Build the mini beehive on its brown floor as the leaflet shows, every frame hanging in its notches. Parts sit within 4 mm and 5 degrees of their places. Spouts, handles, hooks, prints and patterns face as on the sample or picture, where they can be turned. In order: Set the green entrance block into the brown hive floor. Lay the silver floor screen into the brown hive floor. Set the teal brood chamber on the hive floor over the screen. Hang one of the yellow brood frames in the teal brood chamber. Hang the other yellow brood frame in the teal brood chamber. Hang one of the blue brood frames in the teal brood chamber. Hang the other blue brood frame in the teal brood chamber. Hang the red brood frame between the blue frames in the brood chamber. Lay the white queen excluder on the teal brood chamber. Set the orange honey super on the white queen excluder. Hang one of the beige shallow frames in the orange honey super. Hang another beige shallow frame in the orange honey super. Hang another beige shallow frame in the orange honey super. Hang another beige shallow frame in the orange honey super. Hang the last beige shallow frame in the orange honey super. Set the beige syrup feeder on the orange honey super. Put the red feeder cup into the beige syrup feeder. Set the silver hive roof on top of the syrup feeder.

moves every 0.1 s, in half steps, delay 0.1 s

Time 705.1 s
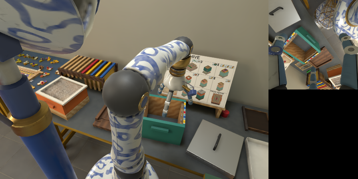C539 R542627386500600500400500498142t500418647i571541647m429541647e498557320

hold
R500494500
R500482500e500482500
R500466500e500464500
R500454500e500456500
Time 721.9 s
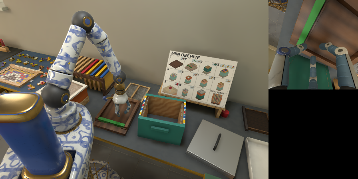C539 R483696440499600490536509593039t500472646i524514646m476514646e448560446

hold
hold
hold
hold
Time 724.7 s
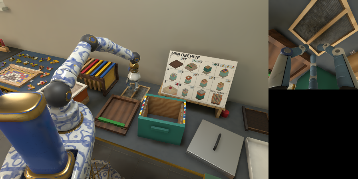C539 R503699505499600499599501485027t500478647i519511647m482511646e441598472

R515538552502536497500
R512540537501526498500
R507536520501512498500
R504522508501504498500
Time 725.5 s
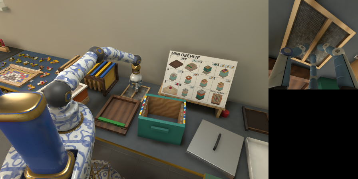C539 R507710517501600500591499459027t500478647i519511647m482511646e447614473

hold
hold
R503504500
R506512499
R506526499
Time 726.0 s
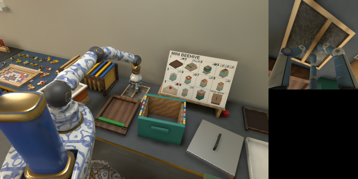C539 R508710517501600500591499459027t500478647i519511647m482511646e448615473

R503534500t500503500i498499500m501499500e501528498
R500526500t500505500i496498500m503498500
Rt500505500
R500502500t500505500i496498500m503498500
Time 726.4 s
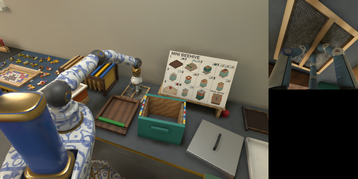C539 R508716517501600500591499459022t500481647i517510647m483510646e449619473

Rt500501500i496498500m504498500
hold
Rt500504498i497498498m502498499
R500498500t500508497i493496496m506496497
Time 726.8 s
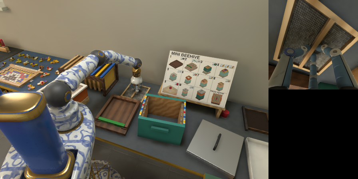C539 R508716517501600500591499459017t500482647i513508647m486508646e449619473

R498486499t500510496i490494494m509494495
R497466498t500509496
R495436496t500509496i493493496
R494414491t500510496i495493497
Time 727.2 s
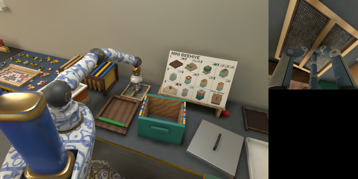C539 R508711517501600500591499459010t500484646i509508645m490508645e448616473

R488404476500498500500m504494497
R479408459
R466430436e443416492
R458458417497498500500i497493497
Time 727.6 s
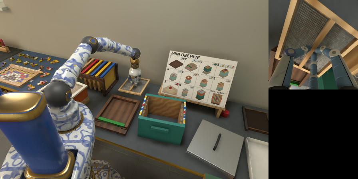C539 R503691508501600501592500460010t500485647i509508645m490508645e437595472

R452480405
R453492401499498502500
R453498401499498502500
R453502401497496500500i498493497m502494497e469450474
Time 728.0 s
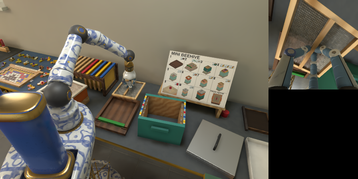C539 R494688490500600501592500462010t500484647i509507645m490508645e430583468

R453510401e478458476
R454520402497498500500e490464477
R456532406t500509496i494494496m505495497e502474481
R460540417497498500500e514486488
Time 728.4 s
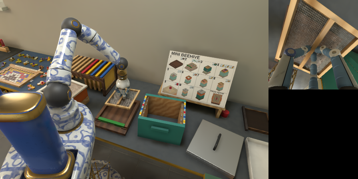C539 R483692470501600501593500464010t500484647i509507645m490507644e425572462

R474540442e520500497
R486536469e521510506
R494522488e511510506
Re503506502
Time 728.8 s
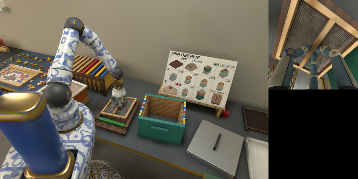C539 R478700459501600500593499464010t500484647i509508645m491508644e430571461

hold
hold
R503508500506498512500
R503516500510498520500
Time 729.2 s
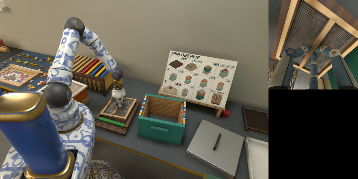C539 R478701459497600501594503465010t500484647i509508645m491508644e432572461

R504518501508498516500
R502518501
R498522499
R501524498
